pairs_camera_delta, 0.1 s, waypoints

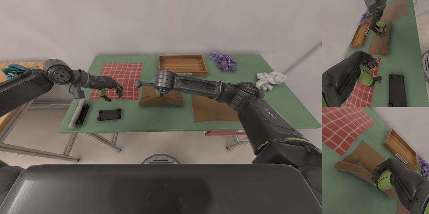R -3 -50 601, 0 63 78, 0 -78 63, 0, tips 16 41 121, 24 52 124, 5 52 122, -10 43 56, -22 42 51. L -231 -49 533, 0 53 85, -81 49 -31, 36, tips 15 -22 125, 21 -72 125, 4 -72 125, -13 -73 121, -27 -75 109. Base. Head 0 58. Camera 1388, 0 -53 -85

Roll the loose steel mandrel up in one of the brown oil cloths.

R: position x=+0 y=-4 z=-3 rotation rx=-1.7 ry=+0.0 rz=+0.0 thumb thumb_x=+3 thumb_y=+18 thumb_z=-8 index index_x=-3 index_y=-8 index_z=-5 middle middle_x=+0 middle_y=-7 middle_z=-3 ring ring_x=+0 ring_y=+0 ring_z=+0 little little_x=+0 little_y=+0 little_z=+0 | L: position x=+0 y=+0 z=+0 grip=+1 thumb thumb_x=+0 thumb_y=+0 thumb_z=+1 index index_x=+0 index_y=+0 index_z=+0 middle middle_x=+0 middle_y=-1 middle_z=+0 ring ring_x=-1 ring_y=+0 ring_z=+1 | base forward=+0 left=+0 turn_left=+0.0 | head pan=+0.8 tilt=-0.1
